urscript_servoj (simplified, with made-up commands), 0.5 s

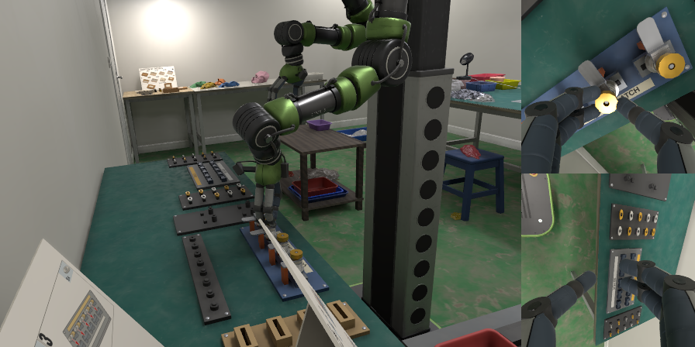R joints -10 -46 143 0 -108 2, 224 -198 248, 47 7 -88, 87 12 48, 26, tips 0 -22 145, 12 21 147, -12 21 147. L joints 10 4 76 25 -109 41, 433 237 70, 4 2 -100, -66 -75 -4, 16, tips 0 17 145, 12 -17 147, -12 -15 146. Torso joints 830. Base. Camera 707 1006 450, -30 -90 -31, -94 33 -6
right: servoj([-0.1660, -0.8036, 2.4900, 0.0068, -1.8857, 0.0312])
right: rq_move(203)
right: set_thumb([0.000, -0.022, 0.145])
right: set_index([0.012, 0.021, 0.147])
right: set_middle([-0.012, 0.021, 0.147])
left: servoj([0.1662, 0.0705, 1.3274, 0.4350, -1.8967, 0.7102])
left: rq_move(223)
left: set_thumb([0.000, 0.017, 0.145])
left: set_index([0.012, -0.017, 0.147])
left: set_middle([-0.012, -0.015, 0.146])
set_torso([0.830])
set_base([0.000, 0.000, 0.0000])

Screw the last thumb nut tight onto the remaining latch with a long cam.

right: servoj([-0.1650, -0.8023, 2.4898, 0.0068, -1.8872, 0.0301])
right: set_index([0.012, 0.020, 0.147])
left: servoj([-0.0124, 0.0846, 1.3145, -0.2326, -1.9788, -0.3686])
left: rq_move(253)
left: set_thumb([0.000, 0.009, 0.143])
left: set_index([0.012, -0.009, 0.144])
left: set_middle([-0.012, -0.009, 0.145])
set_base([0.000, 0.000, -0.0002])
